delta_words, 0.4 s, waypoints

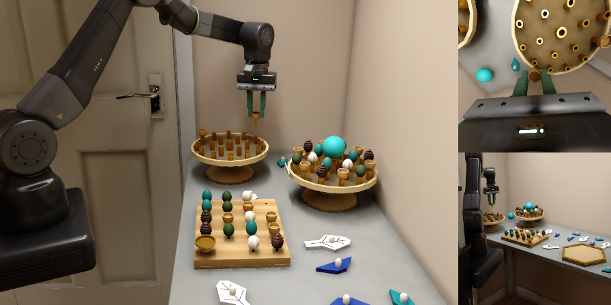R 78 377 1213, 0 100 0, -97 0 23, 24. Base. Camera 559, 0 39 92, 100 1 0

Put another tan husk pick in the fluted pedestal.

R right 1 down 25 away 2 close 4 B500500500
